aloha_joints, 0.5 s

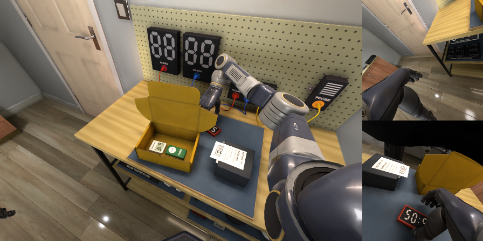R joints 37 82 -77 35 107 -115 -105, 510 -315 77, -19 -5 -98, -40 92 3, 70, tips 15 4 125, 21 89 126, 4 89 125, -13 89 122, -28 91 109. L joints 104 30 -50 131 55 -109 -14, 303 378 89, 0 0 -100, -100 0 0, 96, tips 15 12 123, 21 -106 124, 4 -106 125, -13 -107 122, -28 -104 102. Torso joints 491. Base. Head -20 46. Camera 109 -28 554, 66 -24 -72, -34 -94 0
[1.819, 0.518, -0.874, 2.286, 0.963, -1.896, -0.250, 1.00, 0.015, 0.012, 0.123, 0.021, -0.106, 0.124, 0.004, -0.106, 0.125, -0.013, -0.107, 0.122, -0.028, -0.104, 0.102, 0.646, 1.432, -1.338, 0.608, 1.870, -2.015, -1.839, 0.73, 0.015, 0.004, 0.125, 0.021, 0.089, 0.126, 0.004, 0.089, 0.125, -0.013, 0.089, 0.122, -0.028, 0.091, 0.109, 0.491, 0.000, 0.000, 0.000, -0.345, 0.797]

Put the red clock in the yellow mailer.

[1.819, 0.518, -0.874, 2.285, 0.963, -1.896, -0.250, 1.00, 0.015, 0.012, 0.123, 0.021, -0.106, 0.124, 0.004, -0.106, 0.125, -0.013, -0.107, 0.122, -0.028, -0.104, 0.102, 0.640, 1.361, -1.347, 0.580, 1.814, -1.954, -1.895, 0.67, 0.015, 0.007, 0.125, 0.021, 0.085, 0.126, 0.004, 0.085, 0.125, -0.013, 0.085, 0.122, -0.028, 0.086, 0.109, 0.491, 0.000, 0.000, 0.000, -0.344, 0.797]
